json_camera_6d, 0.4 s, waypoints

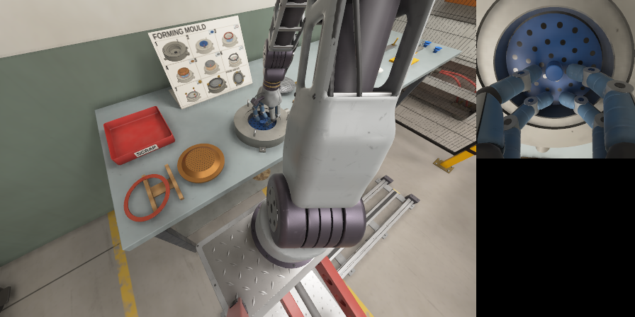R 114 -166 677, -1 57 82, -68 -60 42, 28, tips 18 -23 146, 18 20 146, -18 11 144, -18 -11 144. Base. Camera 490, 0 -57 -82
{"arm": {"position": [0.114, -0.166, 0.677], "rotation": [-0.734, 0.554, -0.394, -0.680, -0.603, 0.418], "gripper": 0.028, "thumb": [0.018, -0.023, 0.146], "index": [0.018, 0.020, 0.146], "middle": [-0.018, 0.011, 0.144], "ring": [-0.018, -0.011, 0.144]}, "base": [0.000, 0.000, 0.000]}

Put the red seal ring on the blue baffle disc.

{"arm": {"position": [0.114, -0.191, 0.642], "rotation": [-0.734, 0.554, -0.394, -0.680, -0.603, 0.417], "gripper": 0.026, "thumb": [0.018, -0.021, 0.146], "index": [0.018, 0.020, 0.146], "middle": [-0.018, 0.018, 0.146], "ring": [-0.018, -0.018, 0.146]}, "base": [0.000, 0.000, 0.000]}
